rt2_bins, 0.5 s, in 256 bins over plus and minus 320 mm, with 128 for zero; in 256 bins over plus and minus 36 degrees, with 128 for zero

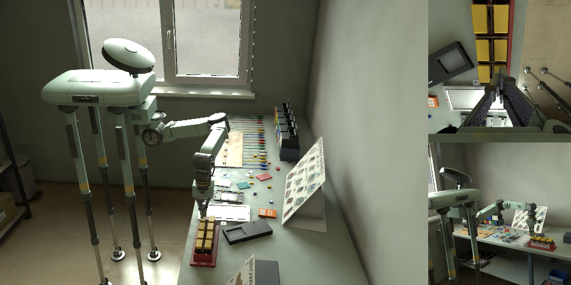R 520 -441 881, 0 0 -100, -100 1 0, 0. Base. Camera 639 -1603 1809, -6 89 -46, 100 6 0

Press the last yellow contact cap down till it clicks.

0 128 128 123 128 128 128 254 128 128 128
